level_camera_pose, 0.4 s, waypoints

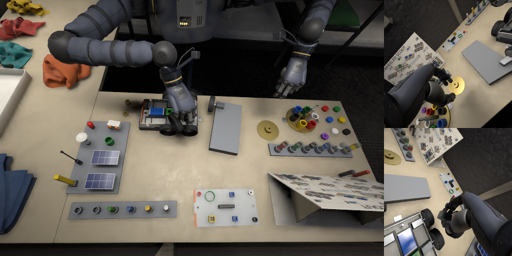R 12 568 348, -1 100 -1, 56 0 -83, 18, tips 15 31 124, 24 63 125, 6 64 125, -10 42 56, -22 42 51. L 385 561 472, 0 100 0, 23 0 97, 27, tips 15 -26 125, 24 -68 126, 7 -67 125, -10 -41 66, -22 -40 60. Base. Camera 744, 6 89 46, 100 -6 0
R503642337499600499556500417018t500500500i500500500m500500500r500500500l500500500 L596640368500600500523500597027t500500500i500500500m500500500r500500500l500500500 B500500500

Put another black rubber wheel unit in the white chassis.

R484645342498600498587500450003t501510498i499493498m500496498l501499501 Lm500501500r500500499
